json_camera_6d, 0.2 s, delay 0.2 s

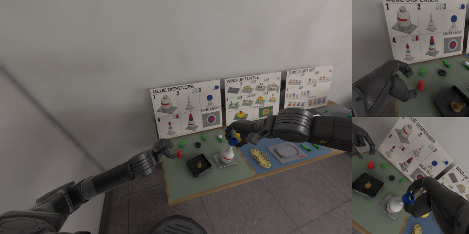R 249 104 504, 1 73 68, -40 -62 67, 29, tips 14 25 124, 24 70 125, 6 70 124, -10 43 56, -22 42 51. L -18 169 582, 57 47 67, 31 64 -71, 42, tips 15 -19 125, 24 -76 125, 6 -75 126, -10 -40 66, -21 -39 60. Base. Camera 580, -1 -74 -68
{"right": {"position": [0.249, 0.104, 0.504], "rotation": [-0.915, 0.280, -0.289, -0.403, -0.619, 0.675], "gripper": 0.029, "thumb": [0.014, 0.025, 0.124], "index": [0.024, 0.070, 0.125], "middle": [0.006, 0.070, 0.124], "ring": [-0.010, 0.043, 0.056], "little": [-0.022, 0.042, 0.051]}, "left": {"position": [-0.018, 0.169, 0.582], "rotation": [0.763, -0.608, -0.220, 0.306, 0.639, -0.706], "gripper": 0.042, "thumb": [0.015, -0.019, 0.125], "index": [0.024, -0.076, 0.125], "middle": [0.006, -0.075, 0.126], "ring": [-0.010, -0.040, 0.066], "little": [-0.021, -0.039, 0.060]}, "base": [0.000, 0.000, 0.000]}

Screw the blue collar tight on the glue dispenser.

{"right": {"position": [0.251, 0.134, 0.530], "rotation": [-0.915, 0.280, -0.290, -0.403, -0.618, 0.676], "gripper": 0.014, "thumb": [0.017, 0.054, 0.114], "index": [0.022, 0.056, 0.121], "middle": [0.005, 0.056, 0.119], "ring": [-0.010, 0.043, 0.056], "little": [-0.022, 0.042, 0.050]}, "left": {"position": [-0.018, 0.169, 0.582], "rotation": [0.763, -0.608, -0.220, 0.306, 0.639, -0.706], "gripper": 0.042, "thumb": [0.015, -0.019, 0.125], "index": [0.024, -0.075, 0.126], "middle": [0.006, -0.075, 0.125], "ring": [-0.010, -0.040, 0.066], "little": [-0.022, -0.039, 0.059]}, "base": [0.000, 0.000, 0.000]}
